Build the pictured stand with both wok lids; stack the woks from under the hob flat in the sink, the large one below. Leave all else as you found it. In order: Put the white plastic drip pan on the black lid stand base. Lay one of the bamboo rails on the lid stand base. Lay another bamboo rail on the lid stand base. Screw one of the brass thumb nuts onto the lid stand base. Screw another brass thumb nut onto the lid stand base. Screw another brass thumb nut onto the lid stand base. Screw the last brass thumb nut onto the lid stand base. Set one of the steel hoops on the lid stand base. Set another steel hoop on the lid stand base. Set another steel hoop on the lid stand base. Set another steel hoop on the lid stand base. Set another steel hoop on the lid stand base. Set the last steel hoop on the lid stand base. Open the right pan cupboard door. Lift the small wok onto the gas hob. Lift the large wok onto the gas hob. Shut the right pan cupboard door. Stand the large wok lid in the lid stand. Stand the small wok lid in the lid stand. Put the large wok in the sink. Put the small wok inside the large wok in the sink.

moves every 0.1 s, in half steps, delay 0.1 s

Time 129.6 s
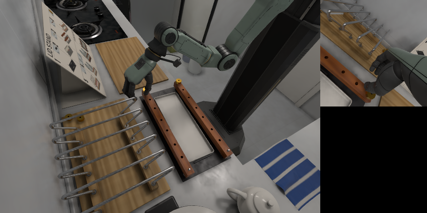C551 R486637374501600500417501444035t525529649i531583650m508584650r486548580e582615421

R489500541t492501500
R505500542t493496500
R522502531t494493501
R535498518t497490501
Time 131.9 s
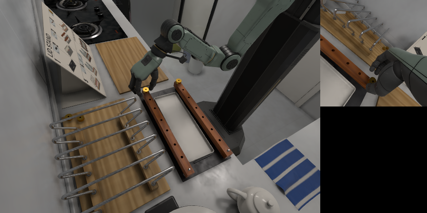C551 R492636378501600500417501444040t518525649i531583650m508584650r486548580e587618423

R466500485t500505499
R461500500t499507499
R466500517t497507499
R475500532t492506499
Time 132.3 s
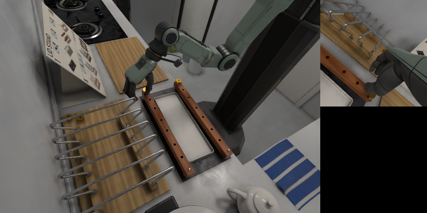C551 R486637374501600500417501444038t526526649i531583650m508584650r486548580e582615421

R489500541t490501499
R505498542t492497500
R524492540t494493501
R536486532t498492501
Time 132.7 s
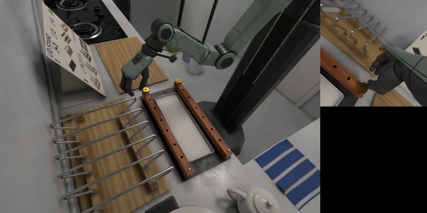C551 R483636381501600499417500444029t518536647i531583650m508584650r486548580e581615423

R543490509t502496501
R542498484t504498501
R528514483
R511524494t502500500
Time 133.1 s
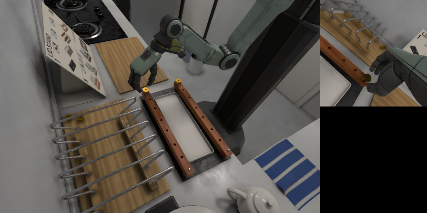C551 R492634383500600499417500444036t518528649i531583650m508584650r486548580e587618425

R502518498
hold
hold
hold
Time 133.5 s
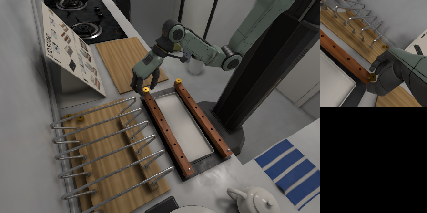C551 R494638383501600500417500444036t519528649i531583650m508584650r486548580e590618425

Rt500504500i500496500m500497500
Rt500507500i500493500m500493500
Rt500510500i500490500m500490500
Rt500505500i500494500m500495500
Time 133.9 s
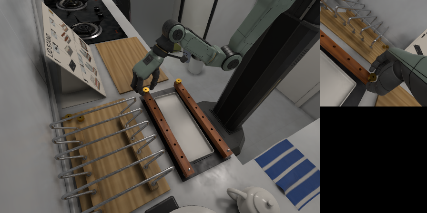C551 R494638382501600500417500444030t520532649i531580650m508581650r486548580e590618425

Rt500504500i500495500m500495500
R500500500500504500500t501511497i499494498m500495498r500500499
R500500500500528500500t502523492i498488496m500489495r500500496
R500500500502556500500t503530488i498486494m499487493
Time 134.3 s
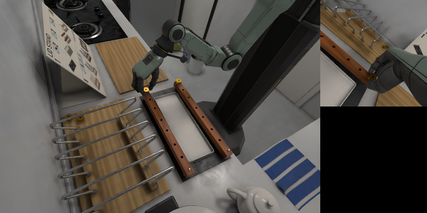C551 R493638382501600500417500445020t519536649i531575651m508576650r486548580e590618425

R500498500502568500500t503526490i498488495m499488494r500500496
R500498500502568500500t503527490i498486495m499486494r500500497
R500498500500570500500t503528490i497485495m499485494r500500497
R500498500500566502500t503529489i497484495m499484494r500501497
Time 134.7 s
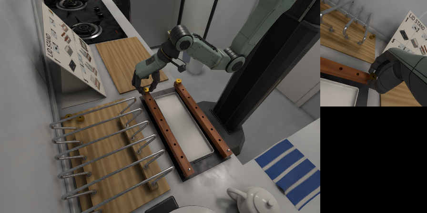C551 R494638382501600500401501488018t520538648i531574650m508575649r486548575e593619422

R500498502502542500500
Rt503528490i497485495m500486494r500501497
Rt503526491i497486495r500501497
Rt503525492i497487496m500487495r500501497
